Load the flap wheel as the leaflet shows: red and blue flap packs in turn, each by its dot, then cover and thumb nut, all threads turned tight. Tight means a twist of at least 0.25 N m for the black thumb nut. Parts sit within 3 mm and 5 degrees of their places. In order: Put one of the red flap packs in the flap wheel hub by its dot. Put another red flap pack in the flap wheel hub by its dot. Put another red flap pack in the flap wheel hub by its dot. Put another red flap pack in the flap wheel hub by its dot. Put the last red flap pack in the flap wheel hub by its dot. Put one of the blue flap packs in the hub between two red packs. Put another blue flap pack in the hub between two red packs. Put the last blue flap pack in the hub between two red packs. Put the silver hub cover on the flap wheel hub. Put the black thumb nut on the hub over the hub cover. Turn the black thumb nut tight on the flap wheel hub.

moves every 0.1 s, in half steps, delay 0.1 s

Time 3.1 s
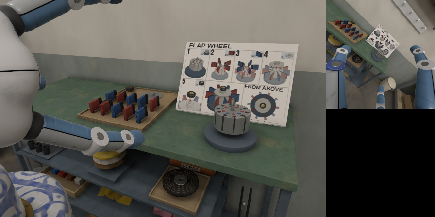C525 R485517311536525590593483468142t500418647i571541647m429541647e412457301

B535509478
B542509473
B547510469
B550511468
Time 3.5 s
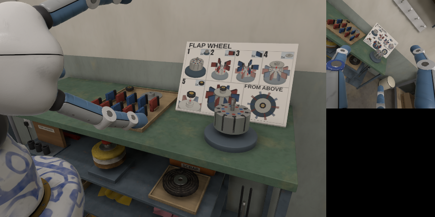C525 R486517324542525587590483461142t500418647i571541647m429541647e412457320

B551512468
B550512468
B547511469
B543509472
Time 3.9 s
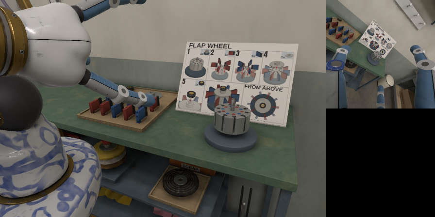C525 R488517339550525583586483453142t500418647i571541647m429541647e415457342

B537508476
B529507482
B520505487
B511503493
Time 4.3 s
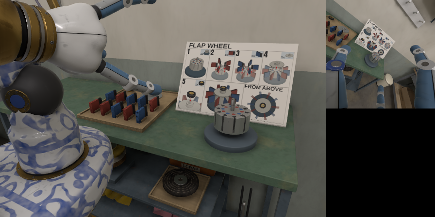C525 R491517348555525580584483448142t500418647i571541647m429541647e418457355

hold
hold
hold
hold
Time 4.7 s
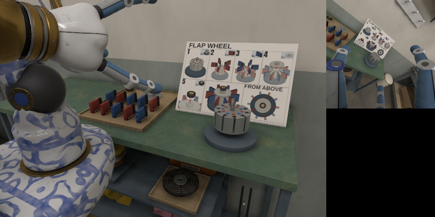C525 R491517349555525579583483447142t500418647i571541647m429541647e418457356

R504500502498500502500t500503500i497499500m503499500
R507500507496500504500t500509500i493496500m507496500
R512500515491500507500t500512500i490494500m510494500
R519500524487498511500t500510500i491494500m509494500
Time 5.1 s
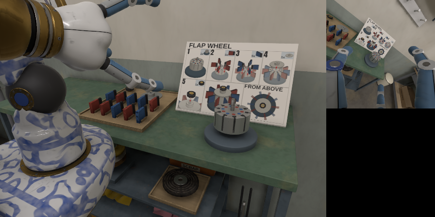C525 R493518351554529579584483448130t500427647i563537647m437537647e415458357

R528498535483498512500t500507500i491495500m509495500
R537494546482498514500t500506500i491495500m509495500e473506525
R543492563482500514500t500505500i491495500m509495500e482504532
R548492578482500514500t500506500i491495500m509495500e485504530
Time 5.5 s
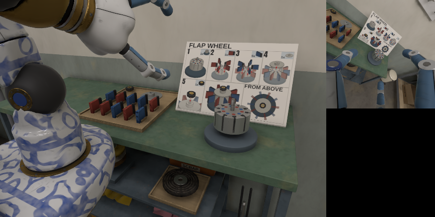C525 R500517360549544575587486452107t500436647i552530647m448530647e410459361

R551494598482498514500t500507500i491495500m509495500e483504524
R553498619483498512500t500508500i491494500m509495500e489504523
R551508642483500512500t500508500i490494500m510494500e498502522
R544522662483500512500t500508500i490494500m510494500e507498509
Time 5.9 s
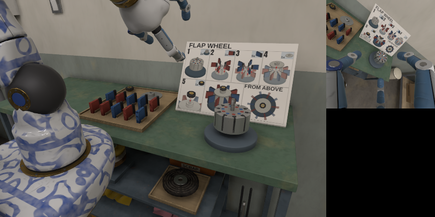C525 R510518385542559569589489455084t500445647i542524647m458524647e408459366

R531544674485498512500t500508500i489494500m510494500
R514562679485498512500t500508500i489494500m511494500
R493582674485498512500t500510500i489494500m511494500
R476596664485498510500t500512499i495497499m507496499
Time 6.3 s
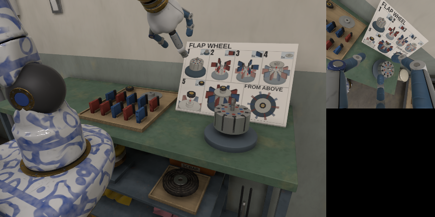C525 R513531422534571562591494458058t500456647i529517647m471517647e417457366

R462606641485498510500t500513499i494497499m505497499
R453608618485498512500t500513500m504498500
R445608595487498513500t500501499i497498499m503498499
R443600578489496513500t500504498i491494497m510494497
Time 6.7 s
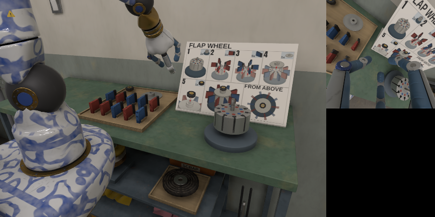C525 R503554447526581553592497460040t500470646i523514646m477514646e437455369

R446590568493496509500t500504500i499499500m501499500
R453580565497498506500t500506500i497498499m504498499
R457568558500498504500t500509498i493496497m508496497
R465556546t500500501i503502501m497502501
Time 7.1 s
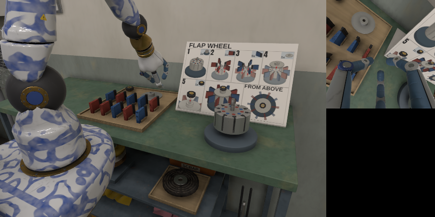C525 R493572459520585549592500461028t500475645i518510644m483510645e453459379

R477540528
R486524517
R495510506
hold
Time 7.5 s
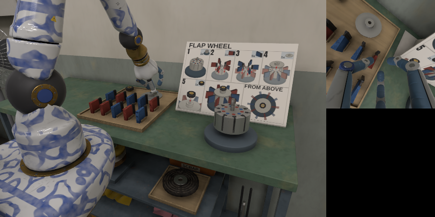C525 R490578463521585549592500461036t500473647i523513646m478513646e455461385

R500500500
hold
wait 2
R494502499500502502500
R492506501500504504500
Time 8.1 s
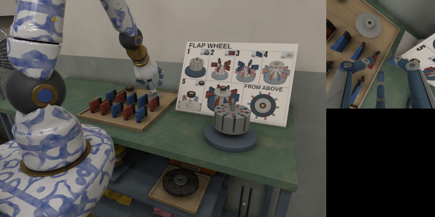C525 R489578463520585549592500461037t500473647i523513646m478513646e455461386

R492518501
R494532501500502502500
R496548502500500502500
R498558502t500503500i499499501m502499501
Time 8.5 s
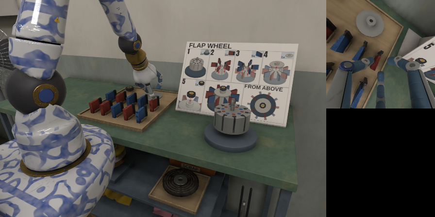C525 R488585464520586548591502460037t500473647i523513646m478513646e458463390

R500556500t500505500i497498501m504497501
R500544500t500506500i496498500m504497500
R500528500t500506500i495497500m506496500
R500516500t500505500i495497500m506497500
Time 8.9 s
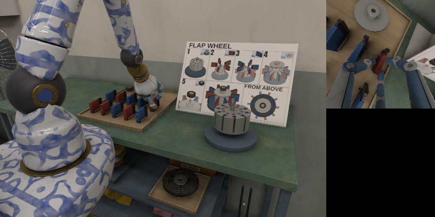C525 R488594464519586548591502460026t500480647i519511647m482510647e465468396

Rt500505500i495497500m505497500
Rt500505500i495497500m506497500
Ri495497500m506496499
Rt500500499i495497499m501499499
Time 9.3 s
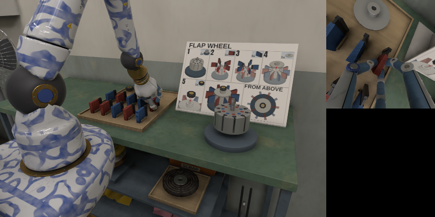C525 R488595464519586548591502460016t500484648i514509647m487508648e466468396

Ri494496499
Rt500503499i498498499m503497499
Rt500509497i494496497m509494496
Rt500514494i489493493m515491492
